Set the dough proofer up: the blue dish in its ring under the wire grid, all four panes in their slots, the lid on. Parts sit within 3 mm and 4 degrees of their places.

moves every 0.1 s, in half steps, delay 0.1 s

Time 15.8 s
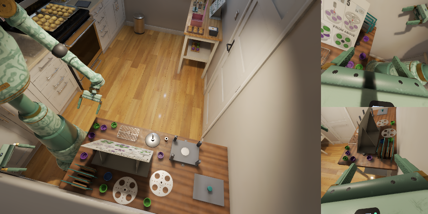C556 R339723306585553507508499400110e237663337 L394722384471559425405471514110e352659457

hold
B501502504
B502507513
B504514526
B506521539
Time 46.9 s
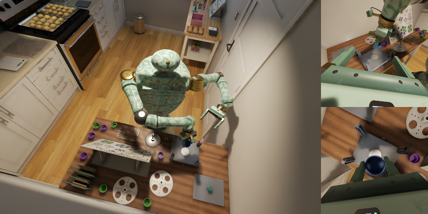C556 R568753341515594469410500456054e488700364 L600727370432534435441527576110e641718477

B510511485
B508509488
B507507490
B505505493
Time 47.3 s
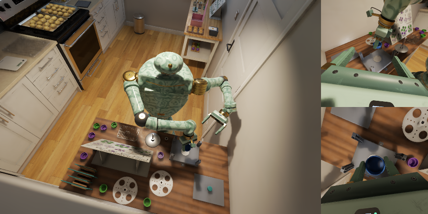C556 R568753334513594469408500461054e488700361 L601727361429534439445527579110e646718467

B503503496
hold
hold
hold
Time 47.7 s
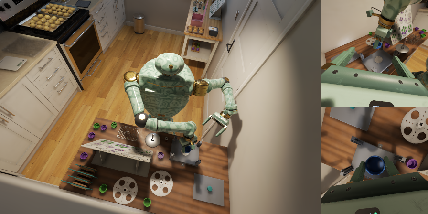C556 R567753332513594468408500462054e488700360 L601727359428534440446527580110e648718463

hold
R500502500
R503514505
R506530508
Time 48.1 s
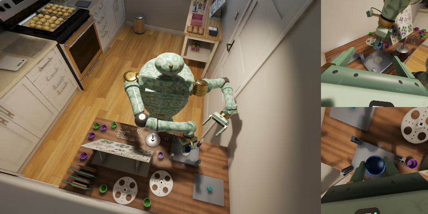C556 R567754332513594468408500462054e488700360 L601727359428534439446527580110e648718464

R509552511500498500500
R512570514
R513578517498498499500
R512572516498498499500
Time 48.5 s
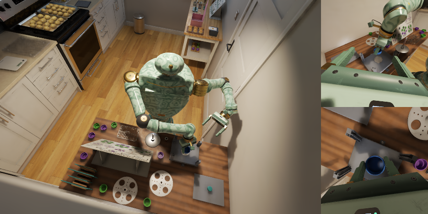C556 R570766335513594469408500461054e490706361 L601727359428534439446527580110e648718464

R508554513500498500500
R506532508500498500500
R503514505
hold
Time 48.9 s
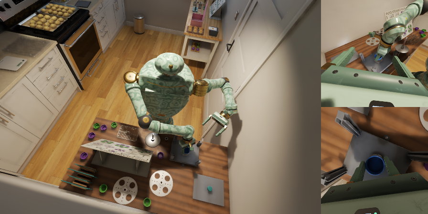C556 R571776337513594468408499460054e493713364 L601727359428534439446527580110e648718464

hold
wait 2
R500512500503500499500
R500524500505500497500
R498528499
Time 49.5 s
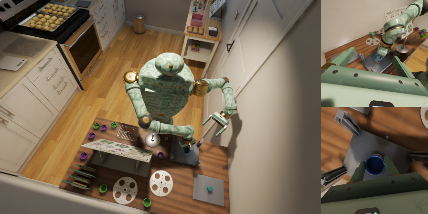C556 R572777337514594469408500460054e493714364 L601727359428534439446527580110e648718464

R498522499
R499512502
hold
hold
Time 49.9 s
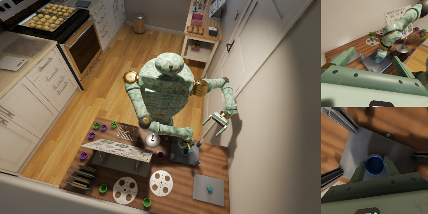C556 R571782337515594470408502460054e493717365 L601727359428534439446527580110e648718464

hold
R500500500500500500520
hold
hold
hold
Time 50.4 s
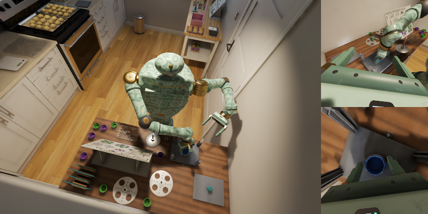C556 R572782337515594470408502460074e493717365 L601727359428534439446527580110e648718464

R497486501
R497466501
R491442501498498499500
R480418502499496497500
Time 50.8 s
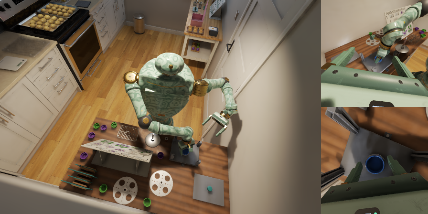C556 R571779337515594470408501460074e492716364 L601727359428534439446527580110e648718464

R457410503499492497500
R434416504497486495500e413460470
R414434506496482494500
R401450506494480492500
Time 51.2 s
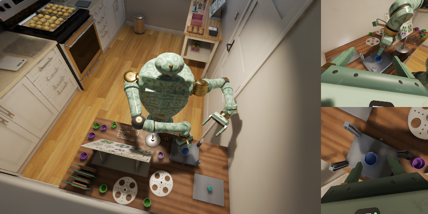C556 R563762338519593469411503454074e480706358 L601727359428534439446527580110e648718464

R394466508494478492500
R391476511494478494500
R391482513494478494500
R392484516494476492500
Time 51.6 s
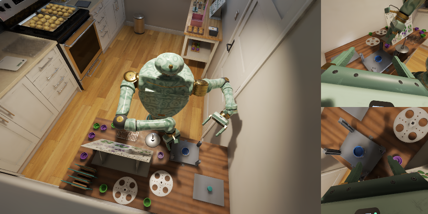C556 R541753339529590468419505441074e453703357 L601727359428534439446527580110e648718464

R390486522494476492500
R391486526494476492500
R392484529494476492500
R393484533494476492500
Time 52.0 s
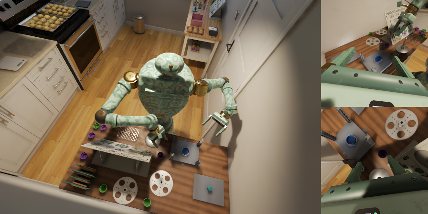C556 R519750343540586469431506428074e425704367 L601727359428534439446527580110e648718464

R395486538492476491500
R396486542492478491500
R399484546494478492500
R401484548494476492500
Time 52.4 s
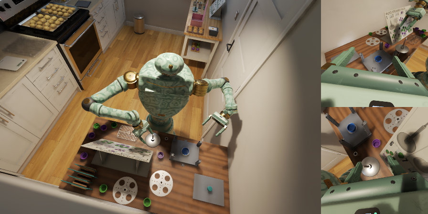C556 R497746350550582472445505417074e401703390 L601727359428534440446527580110e648718464

R401484552492476491500
R402486557492478491500
R404494557494478492500
R404506557494476492500
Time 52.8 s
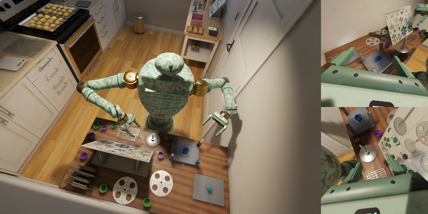C556 R476743361559577477459503409074e388698420 L601727359428534440446527580110e648718464

R411530555494478492500
R422558548494482494500
R440580537496486494500
R459592525499490497500
